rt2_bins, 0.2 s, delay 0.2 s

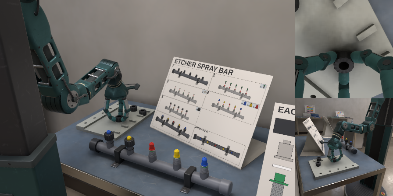R 487 -110 31, 0 0 -100, -100 1 0, 26, tips 0 -21 152, 18 11 152, -18 11 152. Base. Camera -610 -416 556, 92 15 -37, 14 -99 -6

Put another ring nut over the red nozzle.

0 113 119 140 128 128 129 236 128 128 128 128 128 128 128 128 128 128 128 128
